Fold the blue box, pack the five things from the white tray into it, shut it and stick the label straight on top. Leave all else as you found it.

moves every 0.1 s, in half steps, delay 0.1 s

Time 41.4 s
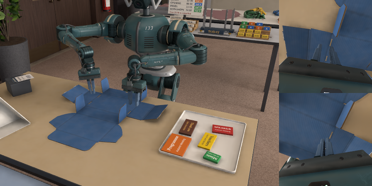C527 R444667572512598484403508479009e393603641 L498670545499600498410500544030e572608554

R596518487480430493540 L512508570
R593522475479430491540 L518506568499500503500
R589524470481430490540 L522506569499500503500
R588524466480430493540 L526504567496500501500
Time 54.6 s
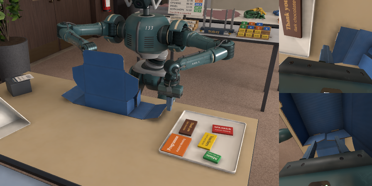C527 R441663581500600502459502409061e395600638 L541673536499600500409500541000e608607568

L493536503
L485568510502498499500
L481556512
L478516509501498502500e488500492
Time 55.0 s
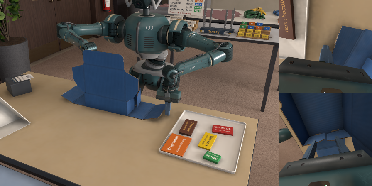C527 R441663581500600502459502409061e395600638 L539681537500600500409500541000e606609566

L478486509505500513500e505490502
L476470509509500524500
L470466511511500530500
L461472515514502531500
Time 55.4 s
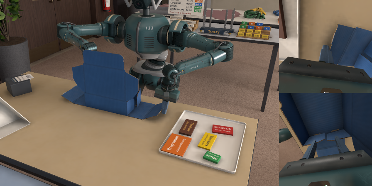C527 R441663581500600502459502409061e395600638 L534678539488599505409487540000e607609567

L450482521514502531500
L443488524513502529510
L445480523513500529509
L450472521513500529522
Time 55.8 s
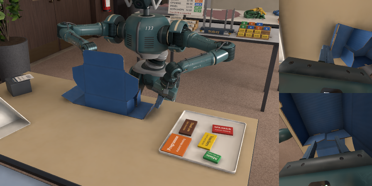C527 R441663581500600502459502409061e395600638 L524672544466593514415464538004e609609569

R501518504 L447464523514502531500
L443464524513502527529
L443474524509500518500
L443482524504500509525
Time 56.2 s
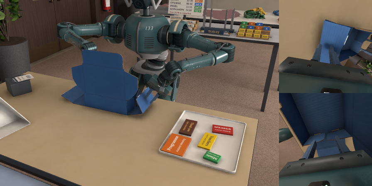C527 R441663581501600503458503409063e395600639 L514665548449583522424445534030e609611569

L443490524e471496479
L445496523e465492477
L450500519499500498500
L455500517497500493500
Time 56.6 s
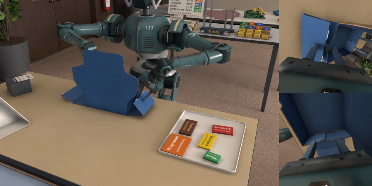C527 R441663581501600502459502409061e395600638 L502663554448582523425443533050e603610564

L461504515494500483500
L466510513491500476500
L477516507487500471500
L484520504481498469500
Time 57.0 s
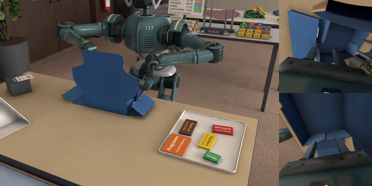C527 R441663581501600502459502409061e395600638 L495664557460590517418457537050e592608559

L491520499476498471500
L494518496471498475500e450472487
L498518494470496477500e453474490
L500520494469496480500e454482492
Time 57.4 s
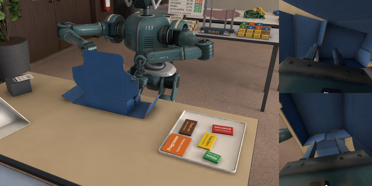C527 R441663581500600502459502409061e395600638 L493667557478597501411479541050e580603555

L501522491466494483500e455484494
R501518504504500499510 L502524489465494488493
R501516504 L506524489468496495500
R501514504 L508522488471498503486
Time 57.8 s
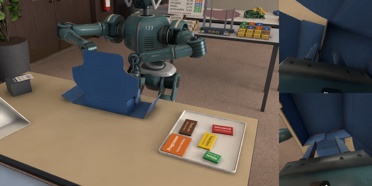C527 R441662581500600502458502409065e395600638 L494672555491596473408502540043e570599554

L507522491478500509500
L505522492483500511496
L502522493490502512500
L499522496495504510500
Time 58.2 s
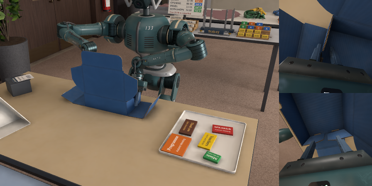C527 R441662581501600502458502409069e395599638 L496677553485590458408503539030e571602554

L497522499498502505500
L494520500
L494522502500500500500
L497522503
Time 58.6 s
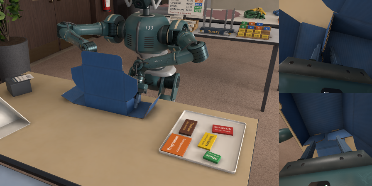C527 R441662581500600502458502409069e395599638 L495679552481588457409499540030e572605554

L503508503495496493500e484498498
Re500504500 L508494499493492488481e475488497
L511492496494492490500e480488499
L510494494494496496500
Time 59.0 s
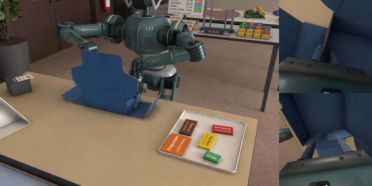C527 R441662581501600502458502409069e395600639 L495678553487589456408505538020e569604554

L507502495
L502506495
L501514497
L499518498
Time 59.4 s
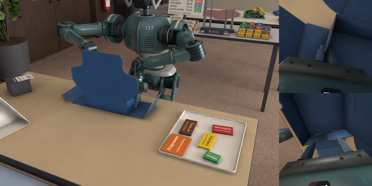C527 R441662581501600502458502409069e395599638 L497679552488588454407507537011e569603553

L500522500
R499518503504500499492 L500526500
R498518501 L503528501
R498518501 L503526503497498499507
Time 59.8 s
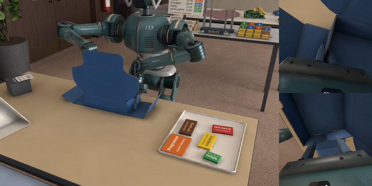C527 R441663581500600502458502409062e395599638 L496680551488588455407506537012e569604553

R500518504 L504526500497498499500
L503528501
L503530501
hold
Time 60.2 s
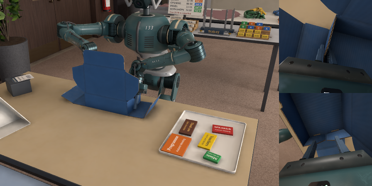C527 R441663581500600501458501409061e395599638 L497680551488589455407506537011e569604553

L499518503497502503500
R500514504 L495508504498502505500
R496498506 L495504504497502503500
R488480509506504498460
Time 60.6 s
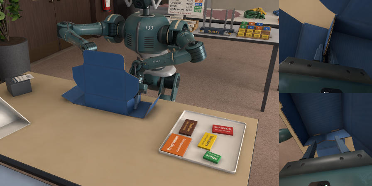C527 R441663581500600502459502409061e395599638 L496680552486589456408504538018e570605554

R467478519504528499460
R444488528500556500460
R431498533500568500460
R429500532499572503462e471496563
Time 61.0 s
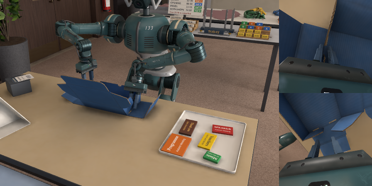C527 R432660585502600503436503423034e391598644 L496680552486589456408505538018e570605554

R429500532499570503500e476492561
R431500531499568503500
R432508528499570503500
R434516528501570502500
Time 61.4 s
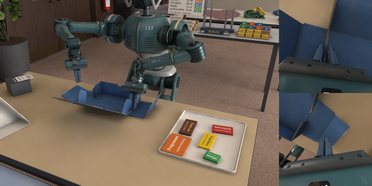C527 R417659592501600501406502465000e386598658 L496680552486588456408505538018e570605554

R433528526501570502500
R438538522499568503500
R441546519499568503500
R449546518499564503500e495514526
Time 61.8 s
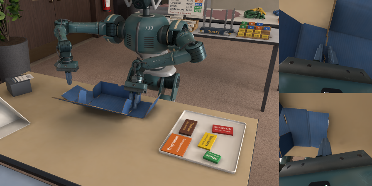C527 R404666598500600500401500516000e383601668 L496680552486588456408505538018e570605553

R468530510499542503500e498502516
R488510502e500498504
hold
hold
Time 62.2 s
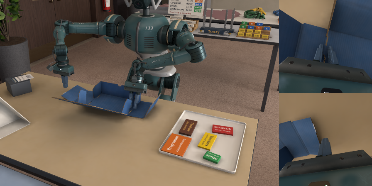C527 R398671600500600500409500540000e383603672 L496680552486588456408505538018e570605554

R523486472500470500540
R546472446500442500540
R552466435502430499540
R548466435500428500540
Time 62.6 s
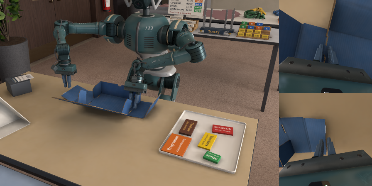C527 R404667592500600500401500514018e384602666 L496680552486588455408505538018e570605554

R543472434500428500540
R541480433500430500540e528488429 L501508502498500501512
R537490430502430499540e533488429
R537496430500430500540
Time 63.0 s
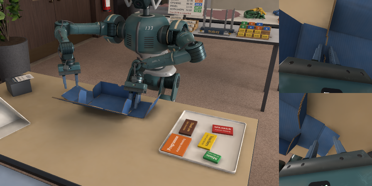C527 R413662578500600500407500462054e389599650 L496680552486588455408505538028e570605553

R541502435500428500540
R551504442500430500537
R563506457500430500500
R569506473500434500500
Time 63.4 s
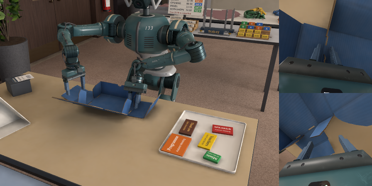C527 R421662566500600500434500425085e396600636 L496680552486588455408505538030e570605553

R548502503500458500500
R528496528499484498497e493490509
R514490535
R512490532498502501490
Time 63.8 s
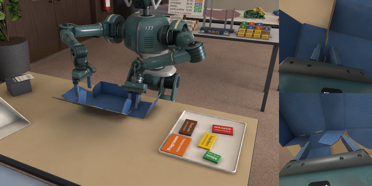C527 R432662566500600500461500408100e399600632 L495680552486588455408505538030e570605553

R513494529
R516498530502500499487
R516504530
R518510530502500499486
